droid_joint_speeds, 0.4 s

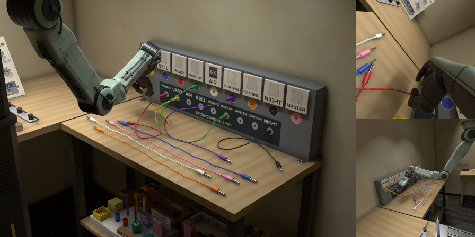R joints -19 27 83 29 -80 -76, 667 304 899, 36 1 -93, -1 100 0, 12, tips 22 34 129, 23 78 131, 8 52 90, -14 49 80. Torso joints 666. Camera -502 -1263 1620, 60 70 -39, 76 -66 0

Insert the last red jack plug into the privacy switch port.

[0.01, -0.25, 0.37, -0.22, -0.12, 1.05, 0.90, 0.000, 0.000, 0.000, 0.000, 0.000, 0.000, 0.000, 0.000, 0.000, 0.000, 0.000, 0.000, 0.000]
